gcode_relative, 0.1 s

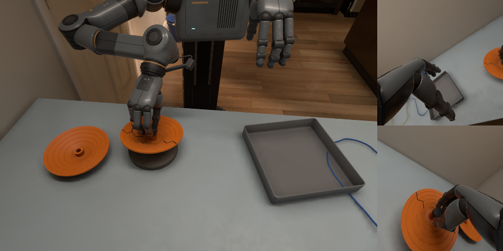R 563 -234 79, 20 -4 -98, 88 -44 19, 22, tips 17 26 123, 25 67 125, 6 63 124, -13 40 66. L 521 27 275, 0 0 -100, -100 0 0, 96, tips 17 13 122, 29 -106 123, 6 -107 125, -18 -107 121. Base. Camera 976 -170 517, -68 6 -73, 9 100 0

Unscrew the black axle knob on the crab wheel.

T1 G91 G1 X0.5 Y0.7 Z-0.7 A-2.2 B1.1 C11.8 S6.5
T1 M100 (thumb) 0.1 -1.3 -0.2
T1 M100 (index) 1.0 1.4 -0.3
T1 M100 (middle) 0.0 1.3 -0.5
T1 M100 (ring) 0.0 0.0 -1.2
